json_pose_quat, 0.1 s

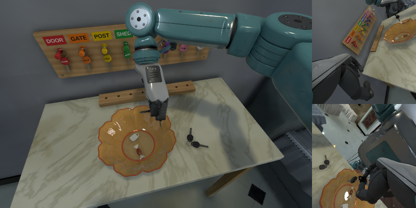R 429 -68 171, -2 11 -99, -100 -6 2, 9, tips 17 29 107, 18 63 108, 6 43 65. L 451 400 238, -1 0 -100, -80 61 1, 20, tips 17 -22 106, 17 -72 108, 6 -44 74. Base. Head -13 49. Camera 175 -17 503, 64 -14 -75, -22 -98 0
{"right": {"position": [0.429, -0.068, 0.171], "rotation": [0.032, -0.726, 0.685, 0.045], "gripper": 0.009, "thumb": [0.017, 0.029, 0.107], "index": [0.018, 0.063, 0.108], "middle": [0.006, 0.043, 0.065]}, "left": {"position": [0.451, 0.400, 0.238], "rotation": [0.002, 0.444, -0.896, -0.003], "gripper": 0.020, "thumb": [0.017, -0.022, 0.106], "index": [0.017, -0.072, 0.108], "middle": [0.006, -0.044, 0.074]}, "base": [0.000, 0.000, 0.000], "head": [-0.219, 0.854]}

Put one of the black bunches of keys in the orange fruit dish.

{"right": {"position": [0.442, -0.042, 0.161], "rotation": [0.038, -0.775, 0.629, 0.048], "gripper": 0.005, "thumb": [0.017, 0.031, 0.105], "index": [0.018, 0.059, 0.106]}, "left": {"rotation": [0.002, 0.444, -0.896, -0.002]}}
